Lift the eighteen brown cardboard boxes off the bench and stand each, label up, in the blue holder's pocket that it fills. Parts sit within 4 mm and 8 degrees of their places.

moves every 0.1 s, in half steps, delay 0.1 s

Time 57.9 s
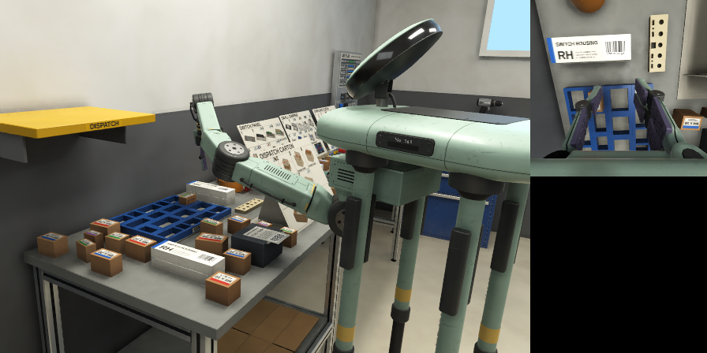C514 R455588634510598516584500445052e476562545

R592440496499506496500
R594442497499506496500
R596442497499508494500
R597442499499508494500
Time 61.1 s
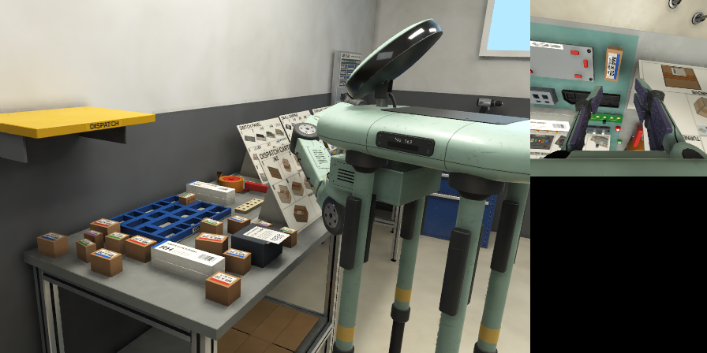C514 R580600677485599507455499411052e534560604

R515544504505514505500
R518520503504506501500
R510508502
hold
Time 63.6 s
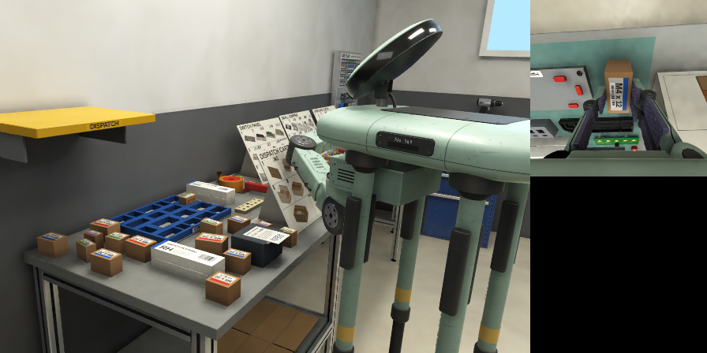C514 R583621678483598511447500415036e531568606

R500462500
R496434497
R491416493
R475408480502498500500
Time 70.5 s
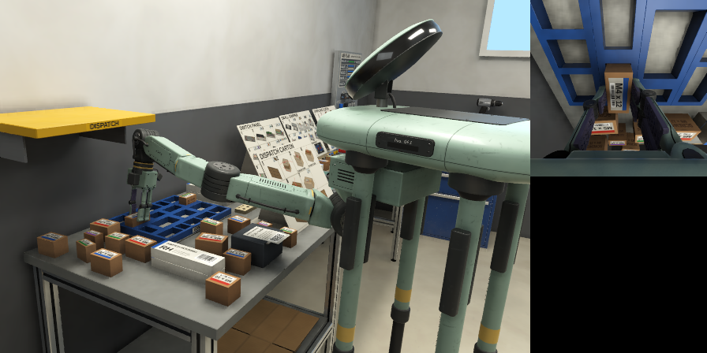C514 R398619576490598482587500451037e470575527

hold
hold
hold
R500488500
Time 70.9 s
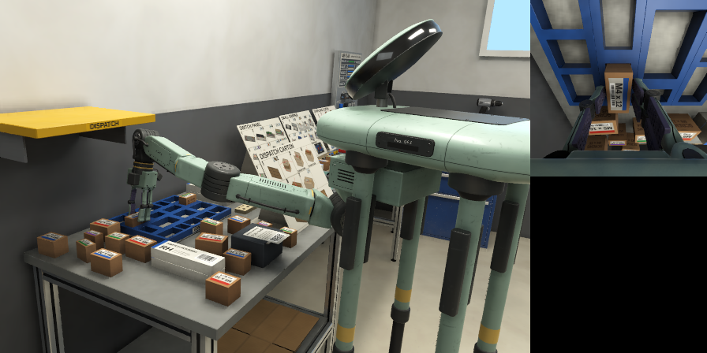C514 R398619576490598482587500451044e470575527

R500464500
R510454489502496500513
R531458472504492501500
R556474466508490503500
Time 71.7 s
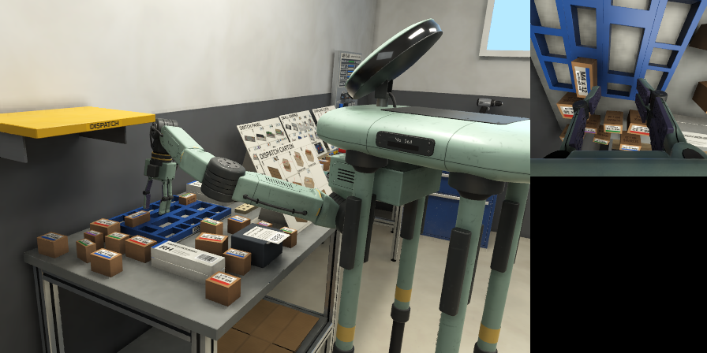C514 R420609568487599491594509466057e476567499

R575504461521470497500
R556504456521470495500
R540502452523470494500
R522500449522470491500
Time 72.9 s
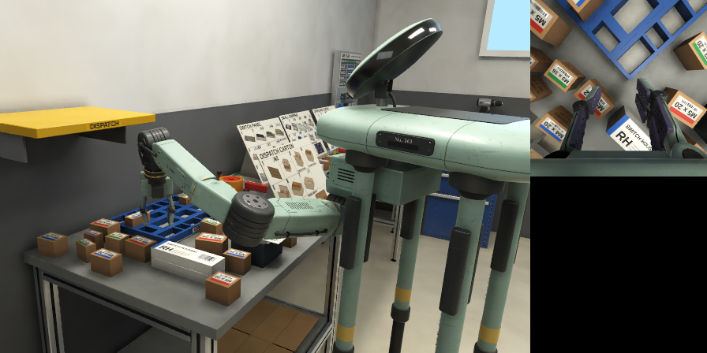C514 R421606534494596527593495536057e492577465

R439492450509466495500
R441494452507464497500
R443498452502464498500
R448502455500464502500
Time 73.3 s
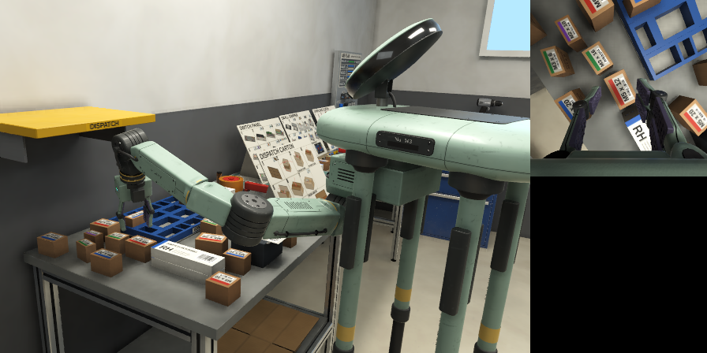C514 R408605523490595530580490559057e491577466

R456506461499464504500
R465510464497464506500
R473512465495464507500
R479512464494464509500
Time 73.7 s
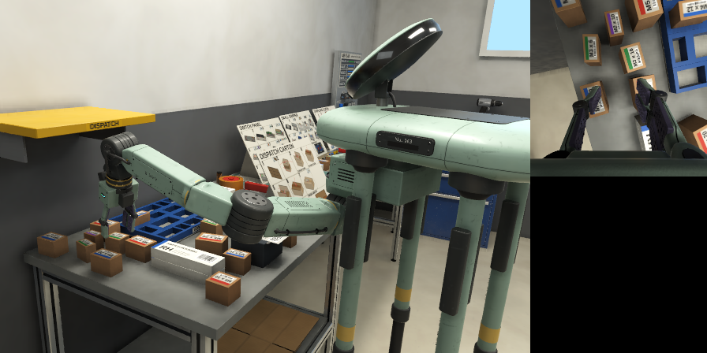C514 R400607515479595525562493578057e492576465

R485508457492466511500
R491504456494474509500
R496500459497484506500
R498500471
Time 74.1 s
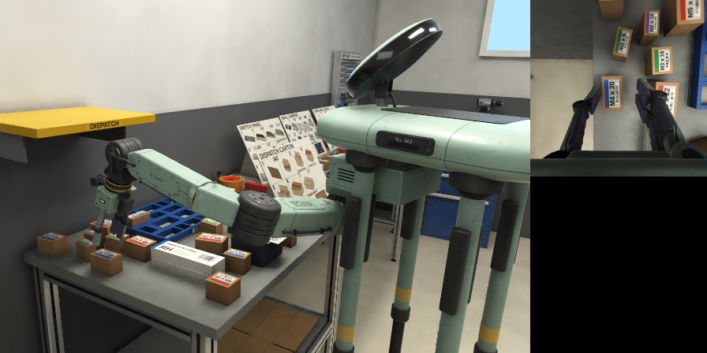C514 R398608506470594516546499589057e496575461

hold
R500500498
hold
R500500500
R500508500
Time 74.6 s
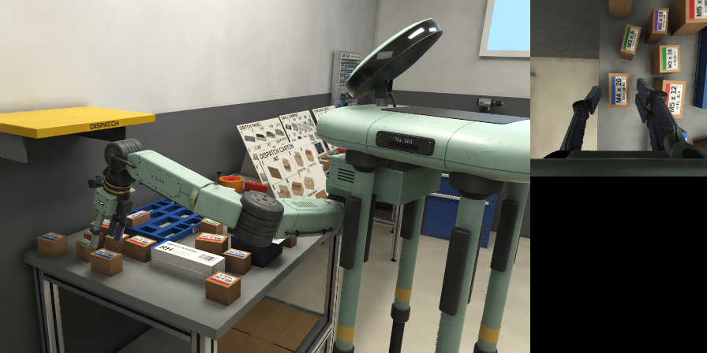C514 R398608504469594516546500589057e497575460

R500520502
R500532502
R500542502
R500544500
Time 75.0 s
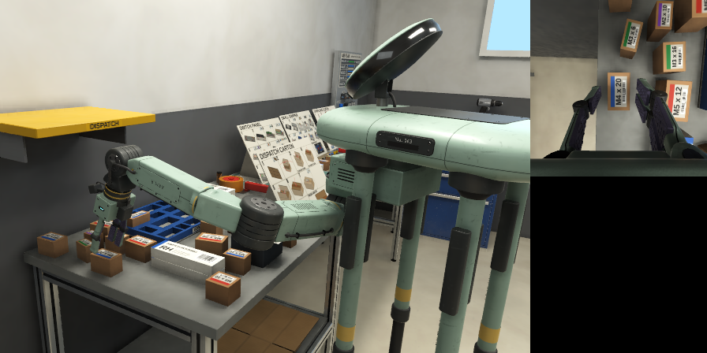C514 R398614505469594516546500589057e497578459

R500536500
R500524500498498500476
R500512500
R500504500500500500500
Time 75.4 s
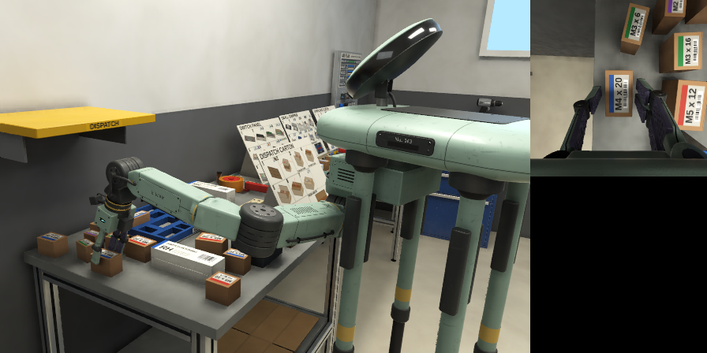C514 R398620505469594515545500589049e497581459

hold
hold
hold
hold
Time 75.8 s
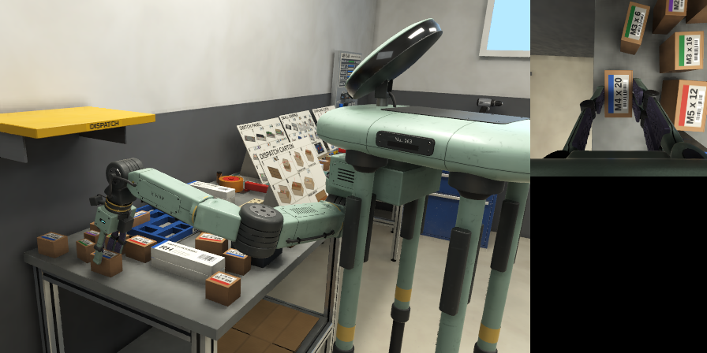C514 R398620505470594515545500589042e497581458

R500484500
R502462500
R503436507
R506418513500498500500
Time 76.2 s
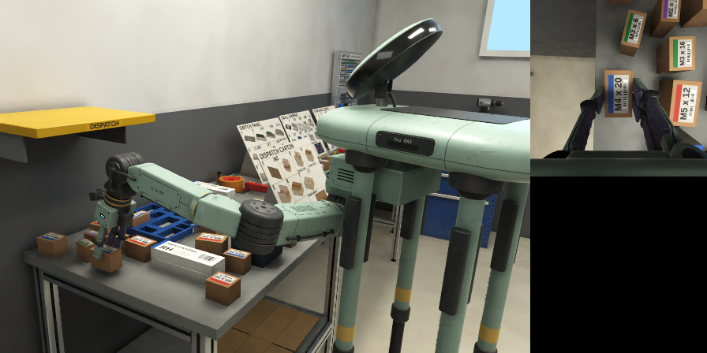C514 R398613505469594515545500589041e497577459

R515428533500490500500
R524448550498482500500
R526466553498472500500
R524478542498466498500
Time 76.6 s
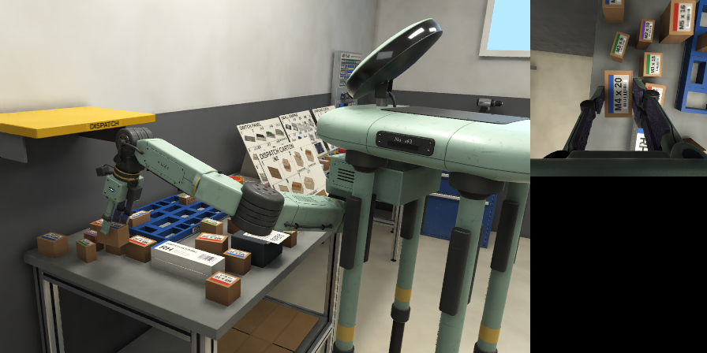C514 R402601514468594510533501594041e497568463

R523486536498464498500
R523486536498464498500
R522484538498462500500
R525484536500462500500
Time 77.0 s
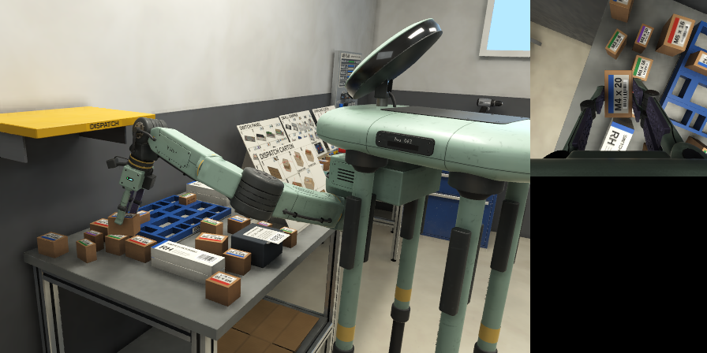C514 R407598522467594500506502600041e496561467

R527486535500462500500e491488519
R527488535502462502500e483504520
R527492535502464502500e485500518
R531494535502464502500e491488519
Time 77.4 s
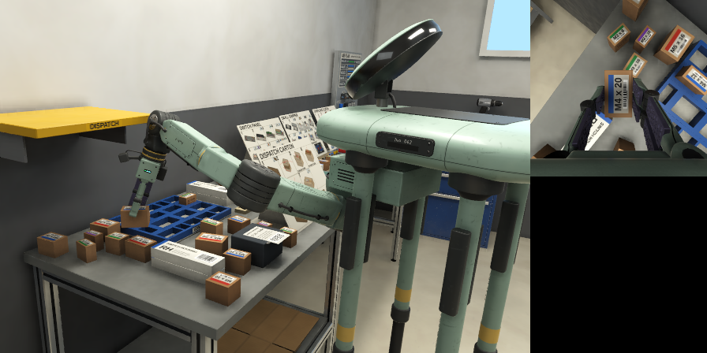C514 R414595530467594491475501597041e493560471

R533496536501462504500
R534500538501462504500e488492522
R534504540504462503500e484498524
R534510540504462501500e484494526
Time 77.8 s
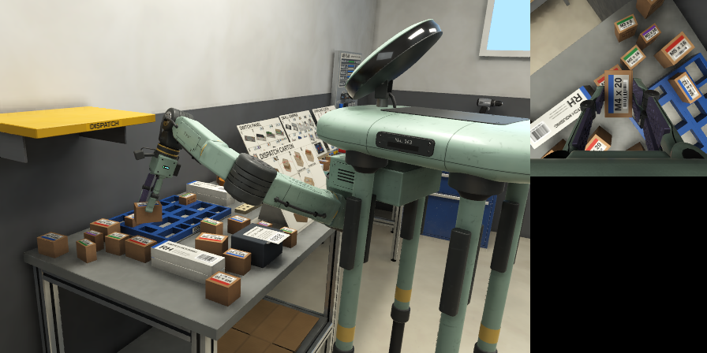C514 R420595537468593484452499588041e491557475

R534514542502462500500e483490532
R531516545502462500500
R525518547502464500500
R519520544500464498500
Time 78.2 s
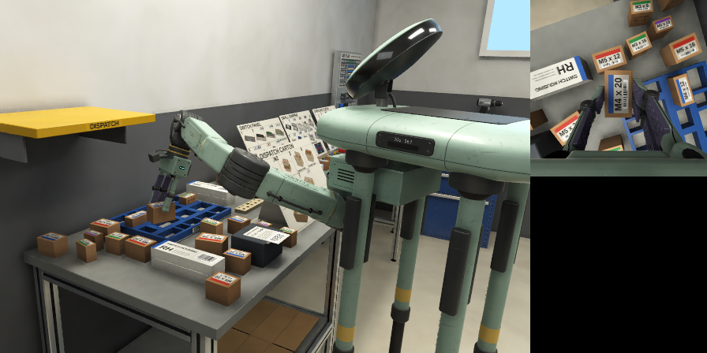C514 R427599547473593477429497571041e487556483

R511518544501462496500
R505516543499464496500
R502514537499476496500
R502512529500486498500
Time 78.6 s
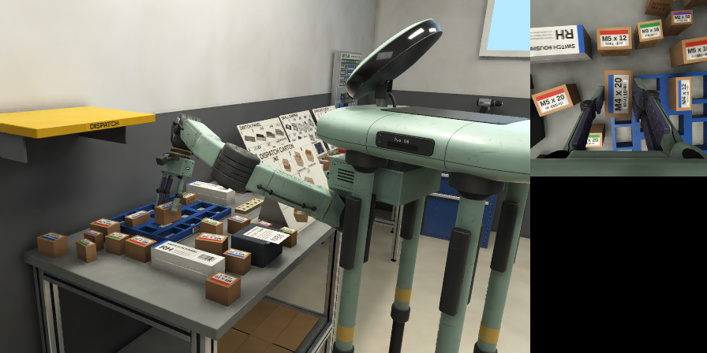C514 R428603556482594470414500551041e482556495

R502506514
R501502506
hold
hold
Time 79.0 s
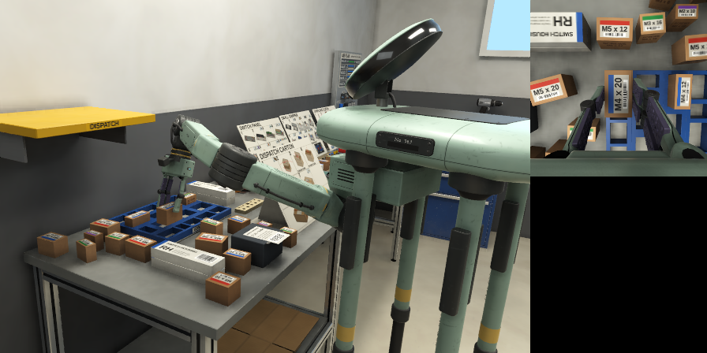C514 R428604558483594470413500549041e481556496

R500516500
R500534500
R498542498500498500500
R498540500
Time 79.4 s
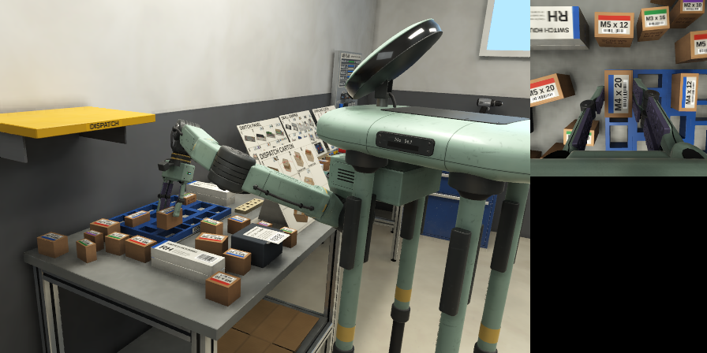C514 R428610558483594470413500549041e480559496

R500532500500500500500
R502530500
R500526500
R500524500
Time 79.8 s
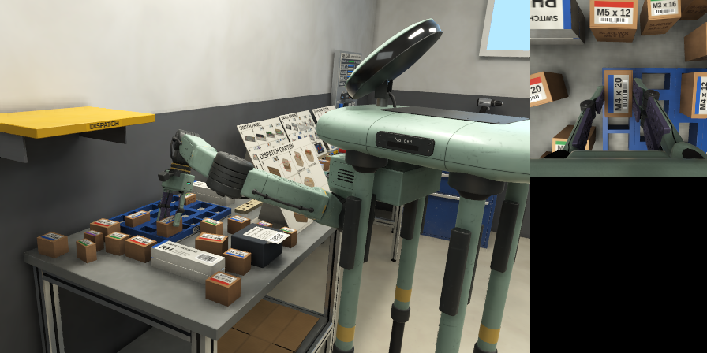C514 R428617558483594470413500549041e479562495

R500516500
hold
hold
R500500500500500500510
R500500500500500500509
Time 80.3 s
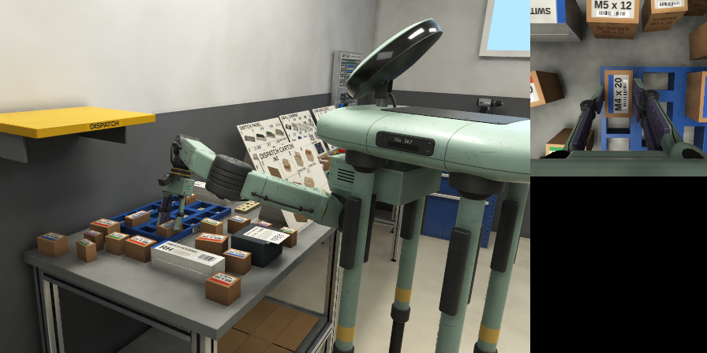C514 R428619558483594470413500549041e479562495

hold
hold
R500496500
R500476500
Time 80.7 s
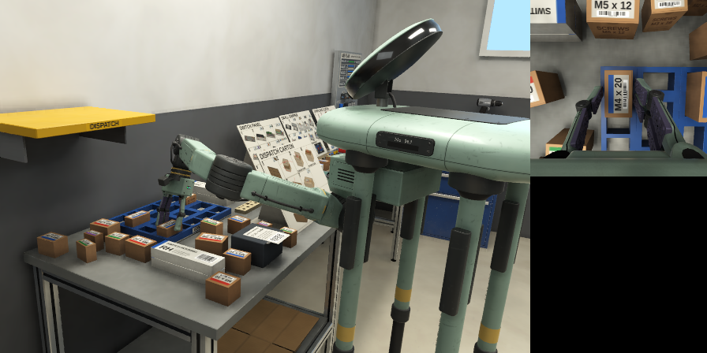C514 R428619558483594470413500549051e479562495

R496456497500502500494
R478456482498508502500
R459470467496516501500
R453482464495526503500
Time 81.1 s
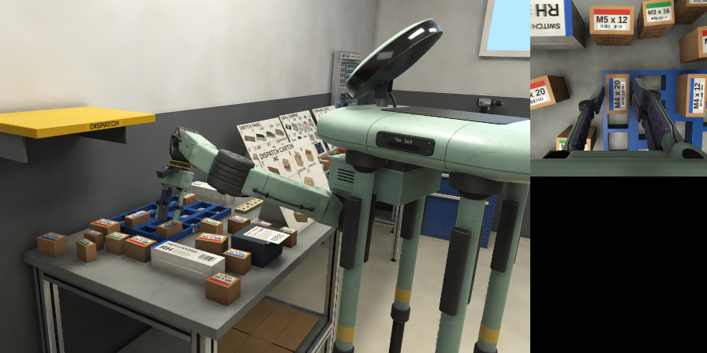C514 R424610554481593470416500554045e480559494

R460490469495534505500
R466494474493538507500
R467496477493538507500
R469498479495538507500
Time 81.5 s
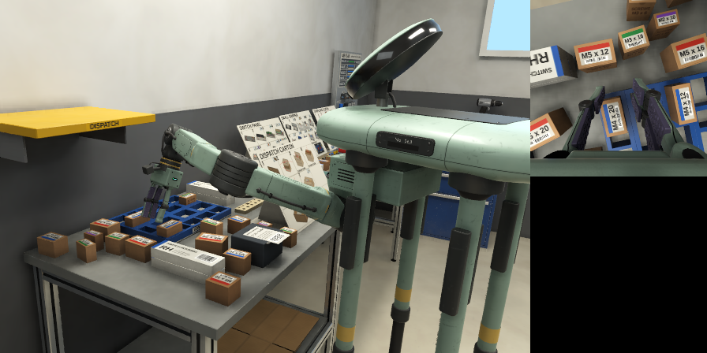C514 R416609549471592472431500572045e483559489

R471498477495536507500
R471498477495536507500
R471498479497538508500
R469500479496538510500
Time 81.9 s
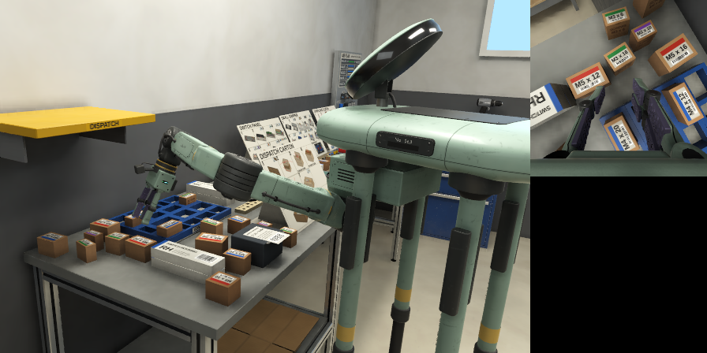C514 R410608544460589478453500588045e486560482

R471500479496536510500
R471500479499536508500
R471500479499538508500
R469500477498538510500
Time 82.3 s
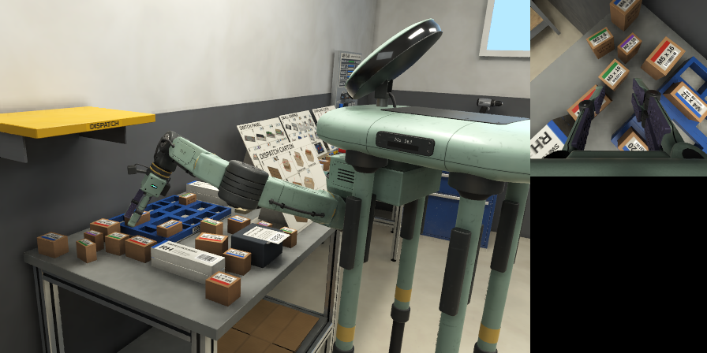C514 R404608539450586489479500598045e490563473

R471498479500536510500
R471500479501536508500
R471500477501538508500
R471500479501538508500
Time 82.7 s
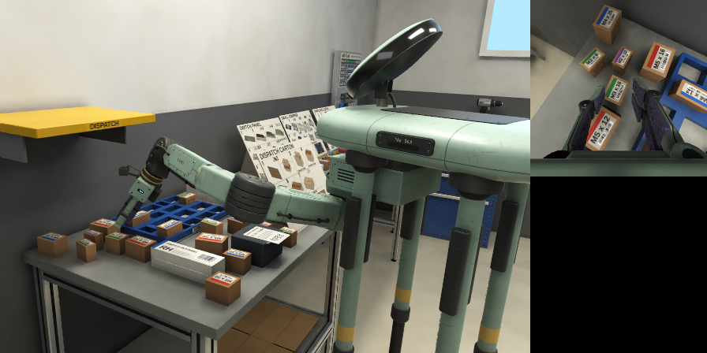C514 R397608535443582504507500600045e494569466

R471500479503538509500
R471500479503536509500
R471500479503536509500
R471500479505536509500
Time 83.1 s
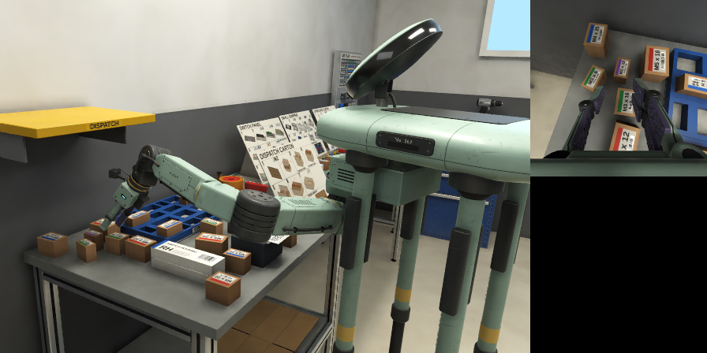C514 R391608530442579521534500594045e496577461

R470502475505538509500
R464500472505536509500
R458500469503534507500
R458500471503522505500
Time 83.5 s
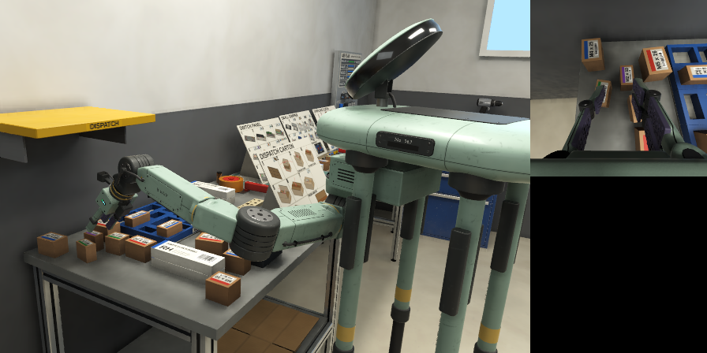C514 R384608525446574539558500581045e494586461

R467500477502510502500
R484500487
R495500495
R500500500500500502500
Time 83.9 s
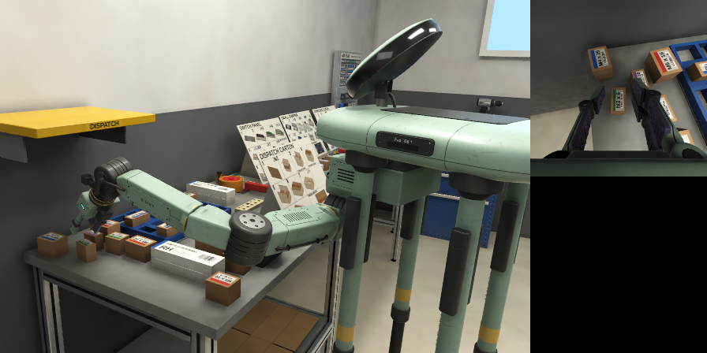C514 R378608521448573544564500577045e492588463

R500500500
hold
R500502500
R500512500
